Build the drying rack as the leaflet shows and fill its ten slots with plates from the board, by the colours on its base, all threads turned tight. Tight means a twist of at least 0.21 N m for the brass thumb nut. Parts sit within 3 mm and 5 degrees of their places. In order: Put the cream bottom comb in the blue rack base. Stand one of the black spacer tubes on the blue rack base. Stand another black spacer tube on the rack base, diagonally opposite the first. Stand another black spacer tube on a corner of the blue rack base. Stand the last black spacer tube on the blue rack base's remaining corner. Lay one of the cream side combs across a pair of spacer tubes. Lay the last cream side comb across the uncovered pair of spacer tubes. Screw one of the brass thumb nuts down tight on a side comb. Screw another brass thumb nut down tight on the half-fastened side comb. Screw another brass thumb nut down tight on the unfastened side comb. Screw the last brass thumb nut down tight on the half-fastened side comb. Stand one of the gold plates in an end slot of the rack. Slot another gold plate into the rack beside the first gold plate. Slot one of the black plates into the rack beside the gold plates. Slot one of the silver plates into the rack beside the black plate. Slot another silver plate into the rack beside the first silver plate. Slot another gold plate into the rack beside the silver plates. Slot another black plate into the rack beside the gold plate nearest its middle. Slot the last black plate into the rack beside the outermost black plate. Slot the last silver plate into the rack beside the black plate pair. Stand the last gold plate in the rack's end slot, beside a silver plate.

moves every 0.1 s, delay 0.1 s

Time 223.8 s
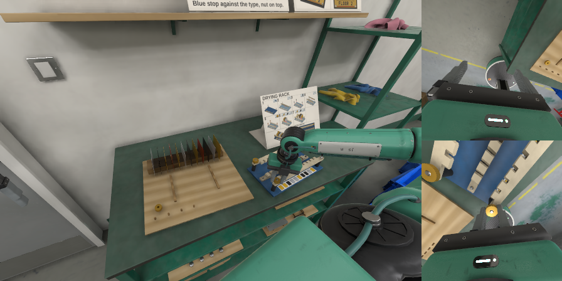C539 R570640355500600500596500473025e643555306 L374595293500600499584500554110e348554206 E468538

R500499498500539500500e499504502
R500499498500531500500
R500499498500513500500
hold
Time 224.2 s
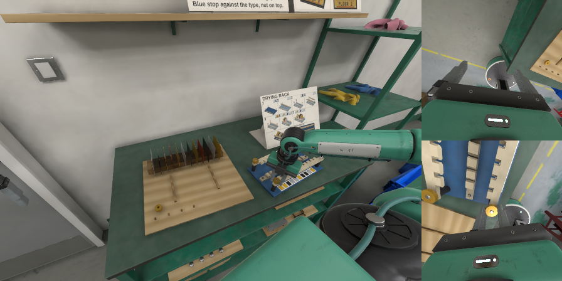C539 R570641355500600500580500440025e643555305 L374596293500600499584500554110e348554206 E468538

hold
R500499499500515500500
R500499499500526500500
R500499499500521500500
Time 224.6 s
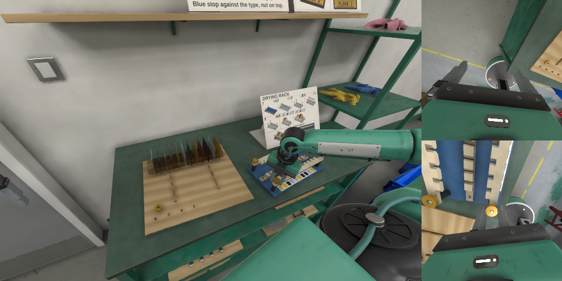C539 R570641355500600500572500431025e643555305 L374596293500600499584500554110e348554206 E468538

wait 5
R501499499
hold
hold
R501499499500515500500
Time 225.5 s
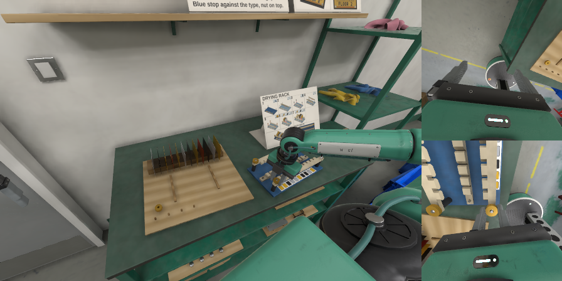C539 R570641355500600500563500422026e643555306 L374596293500600499584500554110e348554206 E468538

R501499499500526500500
R501499499500521500500
hold
hold
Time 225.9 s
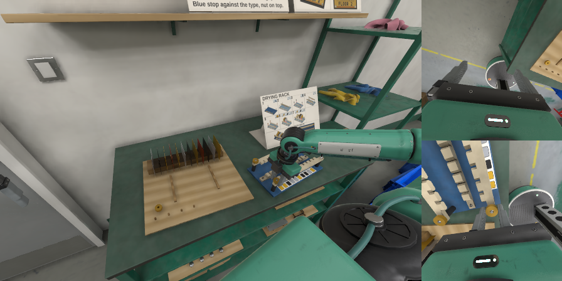C539 R570641355500600500542500409027e643555305 L374596293500600499584500554110e348554206 E468538

hold
R500499499500501500510
R500499499500501500509
hold
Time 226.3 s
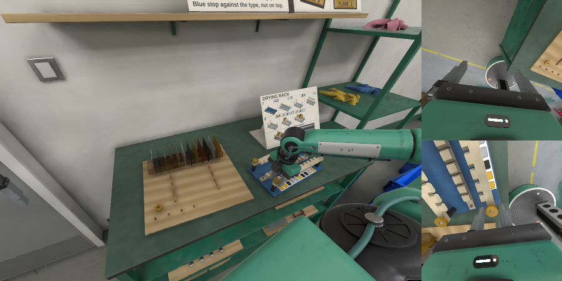C539 R570641355500600500541500409036e643555306 L374596293500600499584500554110e348554206 E468538

hold
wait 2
R500487498500499500500
R497476498500498500500
R483475496500492500500
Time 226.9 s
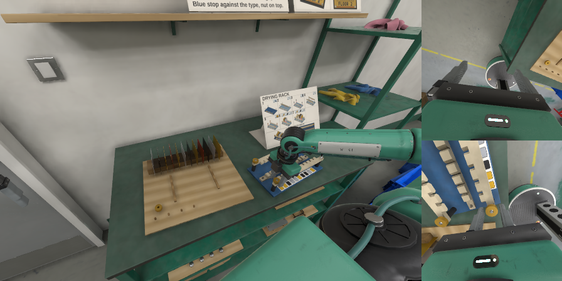C539 R570639355500600500542500409036e644555305 L374596293500600499584500554110e348554206 E468538

R469482493500485500506
R461490492500482500500
R459495492500481500500
R459499491500481500500
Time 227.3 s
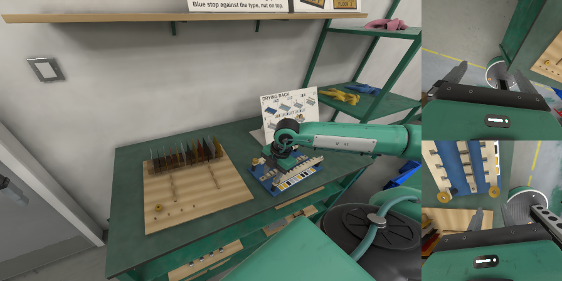C539 R557631353500600500559500420042e639560315 L374596293500600499584500554110e348554206 E468538

R460501491500481500500
R460501491500482500500
R460501492500481500500e472516536
R459502492500481500500e470516535
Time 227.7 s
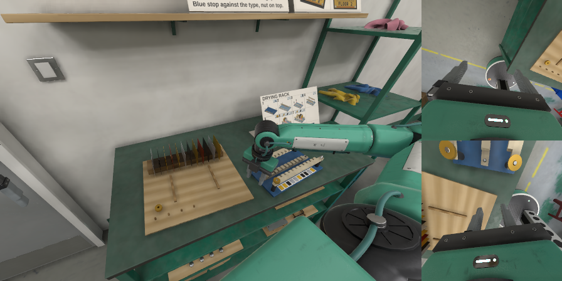C539 R540632349500600500579499439042e629568329 L374596293500600499584500554110e348554206 E468538

R460502492500481501500
R460503491500481500500
R460502492501482500500
R459502492500482500500
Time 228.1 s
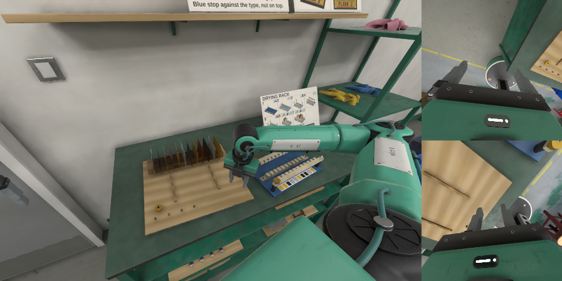C539 R523633346501600500593499463042e614575342 L374596293500600499584500554110e348554206 E468538

R460503491500481501500
R460503491500481501500e459510524
R460502491500481501500
R460502492500481500500
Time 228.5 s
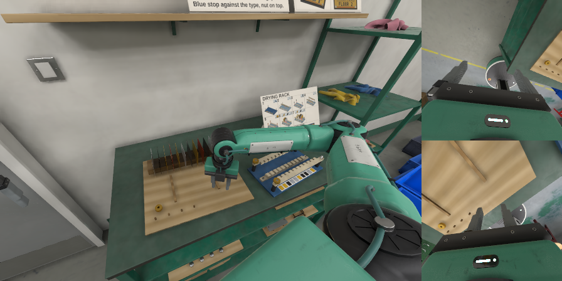C539 R506635342500600500599500489042e597580352 L374596293500600499584500554110e348554205 E468538

R460502492500481500500
R460502492501481500500
R460502492501482501500
R460503492500482501500
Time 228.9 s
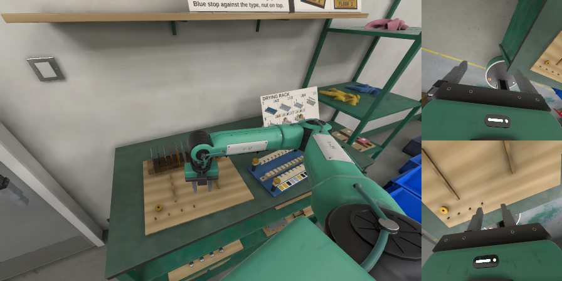C539 R490636339501600500599499516042e579584358 L375596293500600499584500554110e348554205 E468538

R461503492500481500500
R461503492500481500500
R460504492500481501500
R460505492500482501500
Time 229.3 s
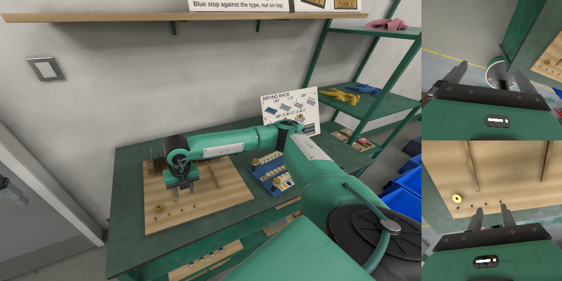C539 R475637336501600500592499539042e565586360 L375596293500600499584500554110e348554205 E468538

R460507492500482501500e458500501
R461510492501482501500e459501499
R465514493501483501500
R477519495500489500500
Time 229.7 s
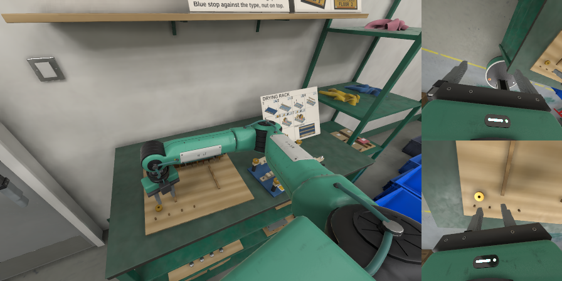C539 R458641333500600500578500562042e547587360 L375596293500600499584500554110e348554205 E468538

R490520497500495500500
R498513499500498501500
R501504500
hold
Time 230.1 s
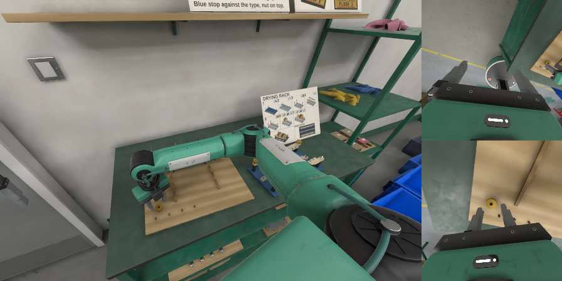C539 R451648332500600500571500571042e541590359 L375596293500600499584500554110e348554205 E468538

hold
hold
hold
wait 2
R499508500
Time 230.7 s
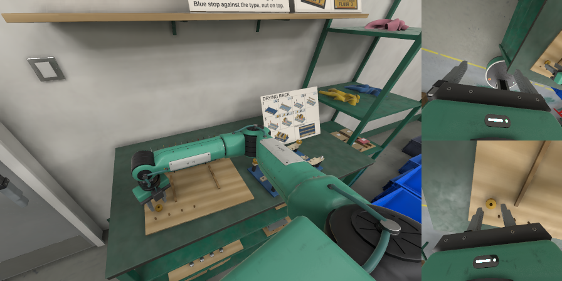C539 R451648332500600500571500570042e541590359 L375596293500600499584500554110e348554205 E468538

R498516500
R498519499
R500514500
R501507500
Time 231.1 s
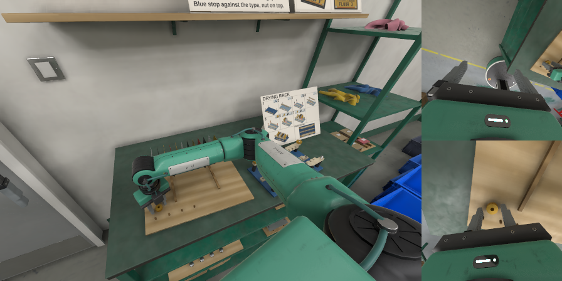C539 R451654332500600500571500570042e540593358 L375596293500600499584500554110e349554205 E468538

hold
hold
R501499499500500500474
hold
hold
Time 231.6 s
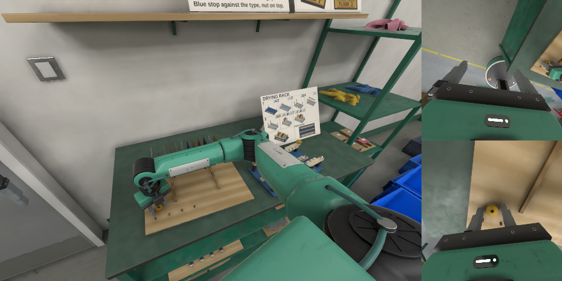C539 R451656332500600500571500570028e540594358 L375596293500600499584500554110e348554205 E468538

R501500500
hold
hold
R506489501500499500500
R513478504500496500500
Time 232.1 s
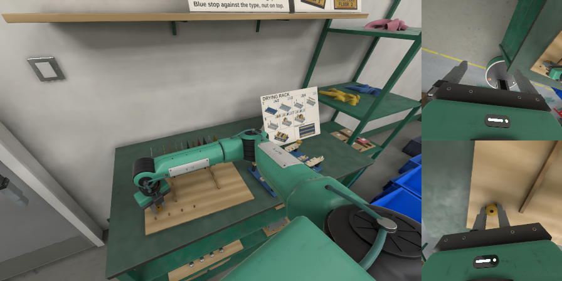C539 R451654332500600500571500571025e541593358 L375596293500600499584500554110e349554205 E468538

R529474509500491501500
R544479512500487500500
R553485515500484500500
R554488516500483500500
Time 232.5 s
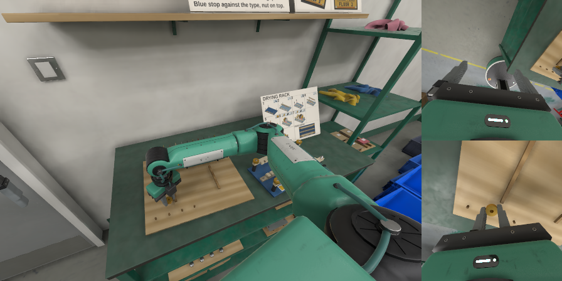C539 R464646336500600500560500580025e552588360 L375596293500600499584500554110e349554205 E468538

R555490517500482500500
R555492516500482499500
R555493516500483499500e555485489
R554493516500483499500e555484486
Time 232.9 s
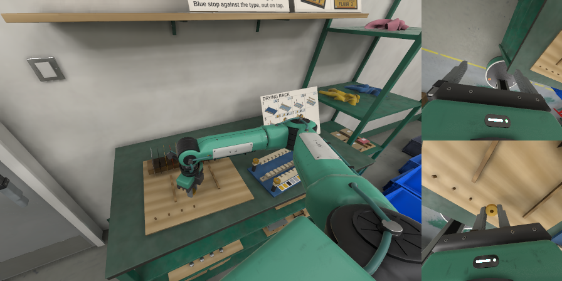C539 R489643344500600500535500594025e581581357 L375596293500600499584500554110e348554205 E468538

R555493516500482500500e555484481
R555494516500482500500e552484478
R555493516500483500500
R554493516500483500500
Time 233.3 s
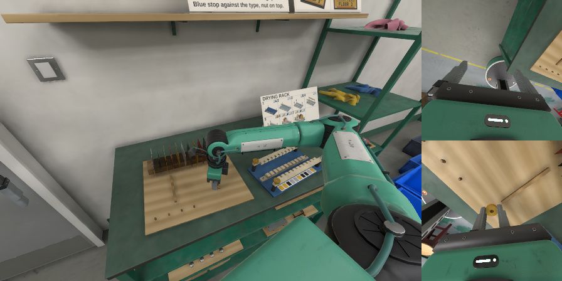C539 R511640352499600500510500599025e605574348 L374596293500600499584500554110e348554205 E468538

R554493516500482500500
R555493516500482499500
R554493516501482499500
R554493517500482500500
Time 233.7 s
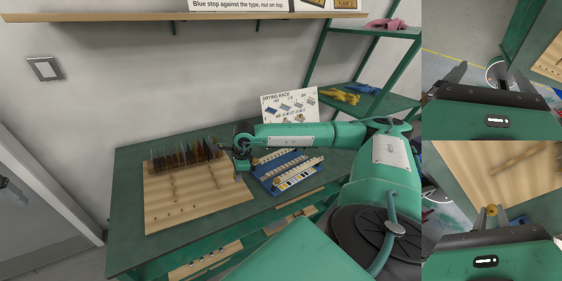C539 R531637358500600500488500599025e619570338 L374595293500600499584500554110e348554205 E468538

R554493517500483500500
R554493516500483500500
R554493516501482499500
R554493516501482499500
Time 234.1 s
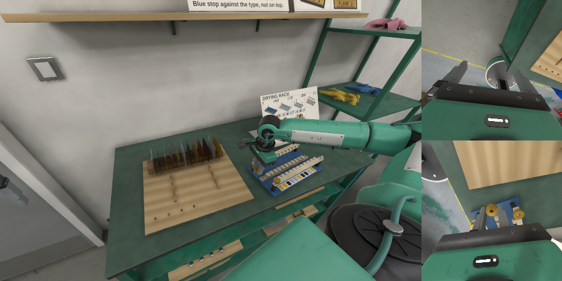C539 R554635365499600500463500593025e633564323 L374595293500600499584500554110e348554205 E468538

R554493516500482500500
R554492516500482500500
R554492516500482500500
R554493516501482499500e510498480
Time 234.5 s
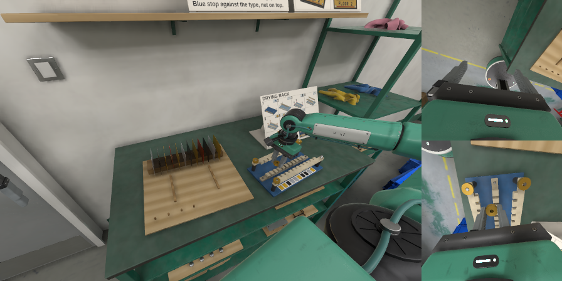C539 R579632374499600500438500579025e643559307 L374595293500600499584500554110e348554206 E468538

R554493516501482499500
R554493517501482500500
R555493516500483500500
R554493516500483499500
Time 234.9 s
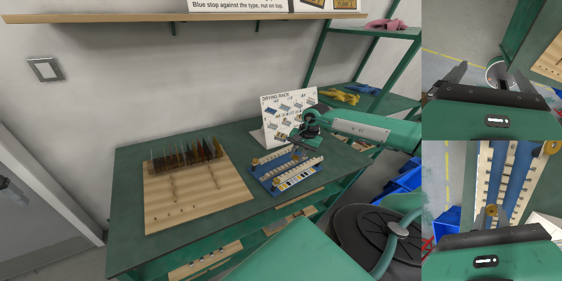C539 R602630381499600500421499561025e646558300 L374596293500600499584500554110e348554206 E468538

R554493516501482499500
R554495516501482500500
R554498516501482500500e500504501
R550503515500483499500
